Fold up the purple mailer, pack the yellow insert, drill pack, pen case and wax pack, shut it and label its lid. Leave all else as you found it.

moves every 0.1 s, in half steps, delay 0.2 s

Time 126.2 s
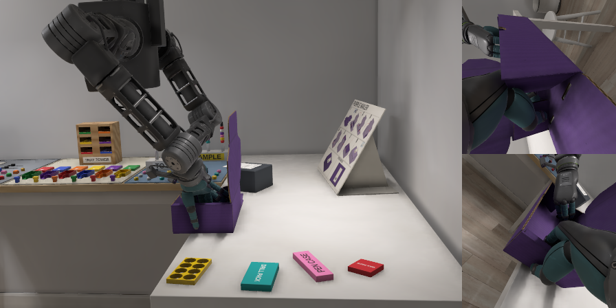C510 R477601570511599494513504599005t519537621i520555621m504558621r488564622e416483541 L492603620578563500503496600000t515466622i521453625m505455623r489457619e475551731

R500502510510500497500
R500502510510500497500t501525488i500490496
R500502510509500498500
R502502509507500499500
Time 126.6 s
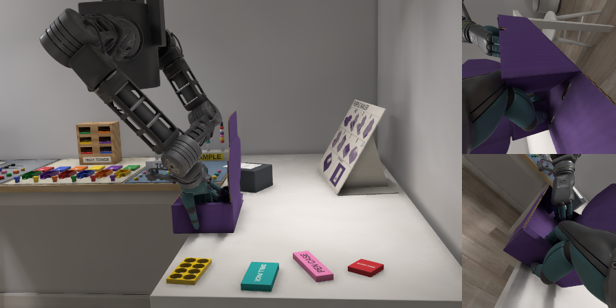C510 R477601569512599500513498599004t518538621i520557622m504559622r488564622e415485541 L492603620577563500503496600000t515465622i521453625m505455623r489457619e475551731

R502502509507498499500t502529486i500484494m501492498r500494500
hold
R500502510504500499500i501483494
hold
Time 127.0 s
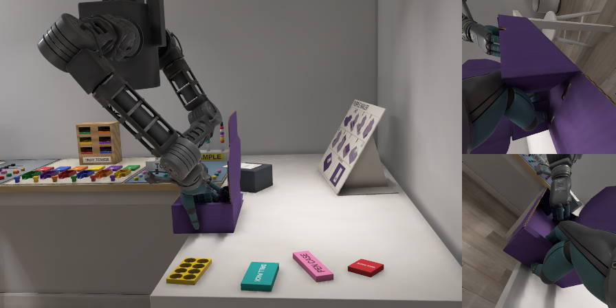C510 R477601569512599505512494599004t518539621i519557622m504559622r488563622e413488542 L492603620577563500503496600000t515465622i521453625m505455623r489457619e475551731

Rt502530485i500484493r500494498
hold
R498502504500500500500
Ri497484492r501497499
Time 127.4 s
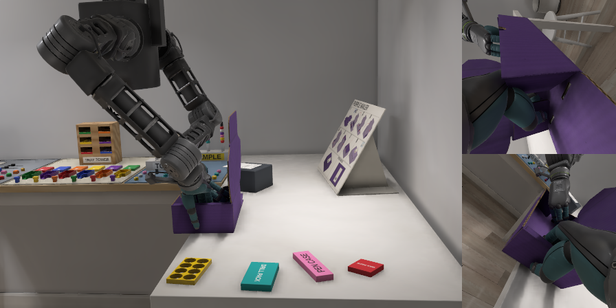C510 R477601569513599506512492599003t519538621i523556623m505557623r487558622e413489542 L492603620577563500504496600000t515465622i521453625m505455623r489457619e475551731

hold
hold
hold
hold
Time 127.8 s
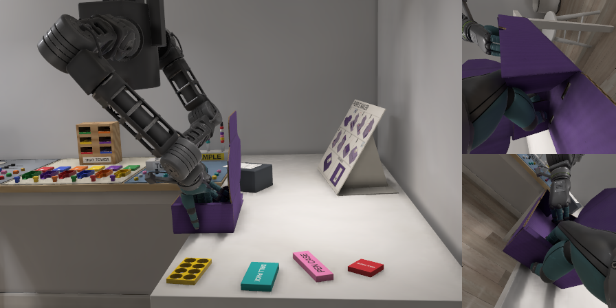C510 R477601569512599506511493599003t518538622i519556623m505558623r488558622e413488542 L492603621577563500504496600000t515465622i521453625m505455623r489457619e475551731

Rt501520491i501489495m500495498r500497499
Rt500505498i500497499m500499499r500499500
Rt500499500i500501500m500502500r500502500
Rt500498500i499502500m500502500
Rr500502500
R499504506
R499504506499502496500
R502502506497502487500t500502499
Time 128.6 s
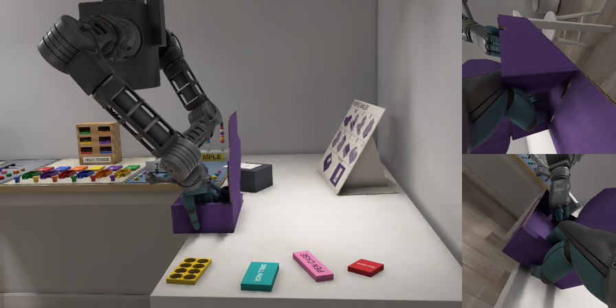C510 R477601569513599506512492599010t519534622i518559623m505560623r488560622e413488542 L492603621577563500504496600000t515465622i521453625m505455623r489457619e475551731

R505500503494500479500t496498502i503505502m499503502r500499500
R510498502490500472500t496503500i503503501m499502501
R511498501488502469500t498509498i502499500m499500500
R510498500485502466500m500498499r500497499
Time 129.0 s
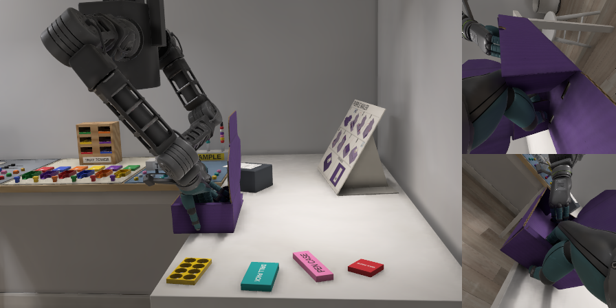C510 R478601570520598504512494599014t518532623i519560624m505561624r488561622e416484541 L492603621577563500504496600000t515465622i521453625m505455623r489457619e475551731

R510498500484502464500t499506499
R511498501486500463500t498503499i500499500
R514500502487500464500t498501500i500501501m500501501
R514500502487500464500t498500501
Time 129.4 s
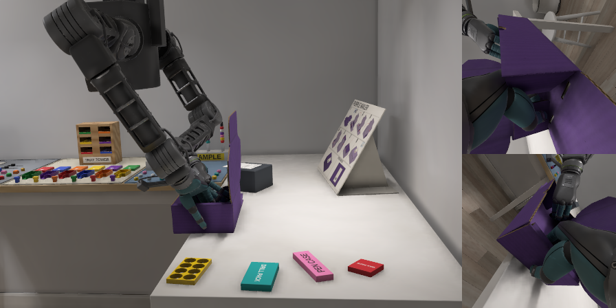C510 R481600569542591494513500599011t517534623i521561624m504561624r488560622e417478541 L492603621577563500504496600000t515465622i521453625m505455623r489457619e475551731

R513500500486502463500t499499500r500499500
R510502500485502466500m500499500
R510502500486502470500t500501500r500501500
R509502498490500478500t500500501r500499500
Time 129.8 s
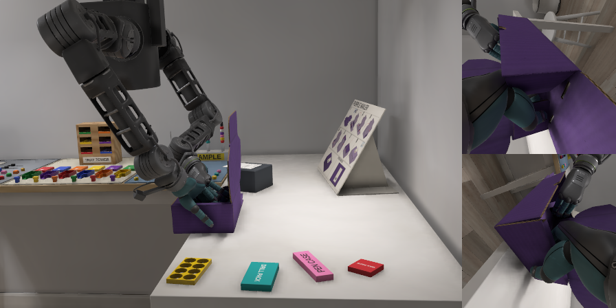C510 R485599569562577486514506599014t516533624i521562625m504562625r488559622e413480541 L492603621577563500504496600000t515465622i521453625m505455623r489457619e475551731

R506500498493500485500
R502500499497500493500
hold
R498502501
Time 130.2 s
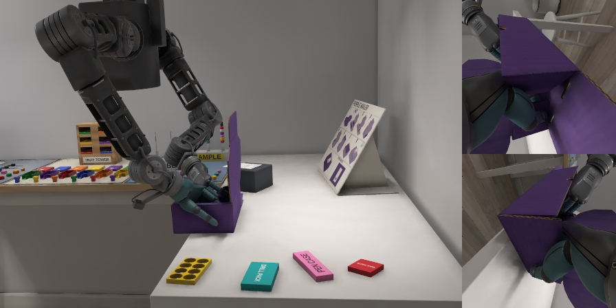C510 R487599569574565481516511598014t515533624i521563625m504561625r488559622e412483541 L492603621577563500504496600000t515465622i521453625m505455623r489457619e475551731

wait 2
Rt500505498i500497499m500498500r500498499
Rt501512496i500493498m500496499
Rt502520492i500488496m500494497r500497499
Rt502523490i499487495m500493497r501496499
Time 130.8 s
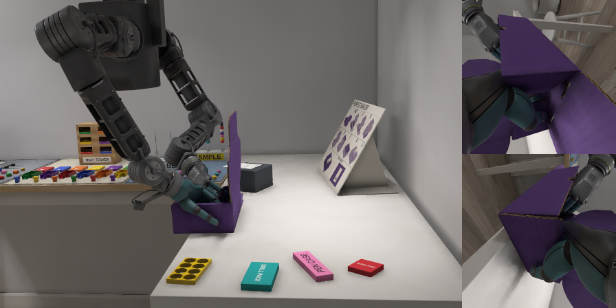C510 R488599569574564481516511598013t515534624i521562625m504561625r487558622e412483541 L492603621577563500504496600000t515465622i521453625m505455623r489457619e475551731

Rr501496498
Rt503524489i499489495r501495498
Rt504527487i500487495m501493497
hold
R498502504t504528486i500485494m501492497
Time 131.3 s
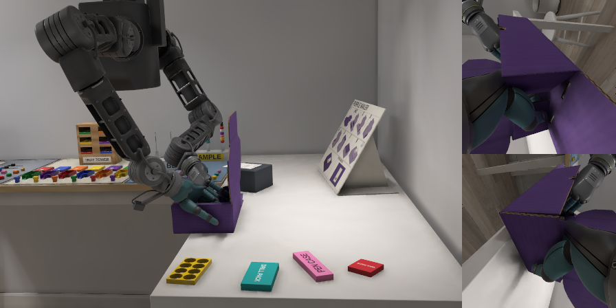C510 R488599568574564480516511598004t516538623i521557624m504557624r488556621e412483541 L492603621577563500504496600000t515465622i521453625m505455623r489457619e475551731

R498506504
R498510504
R498516504t504529486
R498522504
R500526503
R500528503
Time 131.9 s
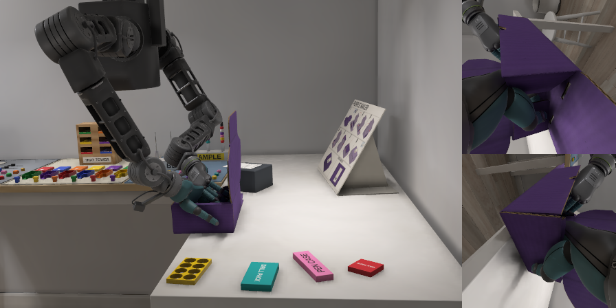C510 R488599569575563481516511598003t515538623i521557624m505557624r488556621e412484541 L492603620577563500504496600000t515465622i521453625m505455623r489457619e475551731

R500528503t505529486r500497499
hold
hold
R500526503
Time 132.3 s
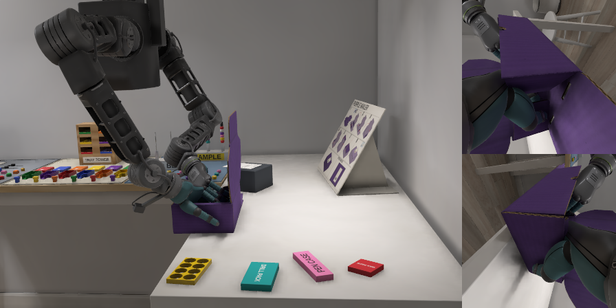C510 R488600569575563481516511598003t514538623i521556623m505556624r488556621e412484542 L492603620577563500504496600000t515466622i521453625m505455623r489457619e475551731

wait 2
L496520508t502481493i499513494m500503498r500501500
L496518508502500496500t500496499i500503499m500501500r500501500
L497512505501498494500t500502500i501499500m500499500r500498500
L497506505501496492500t501503500i502497500m500496500r500496500e478510498
L499500508t501505500i500492500m500490500r500490500
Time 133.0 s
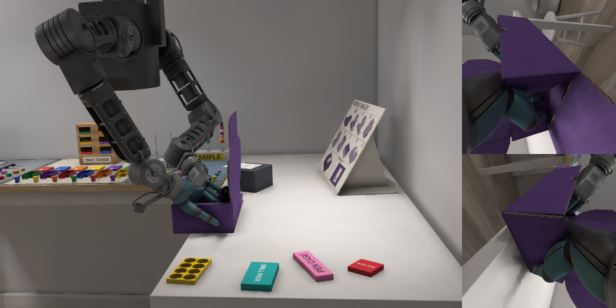C510 R488600569574564481516511598003t513538623i521556623m505556624r488556621e412485542 L492603620577563500504496600000t515466622i519452625m504455623r488457620e475551731

L502498512501498492500t500518501i501471499m500479502r499474503e477512506
R500526503 L505498516499498493500t500534500i500463499m500469502r499464502
L505498519t500547496i500462500m500466503r500461502
L507498522t502538493i500474500m500469500r500474500
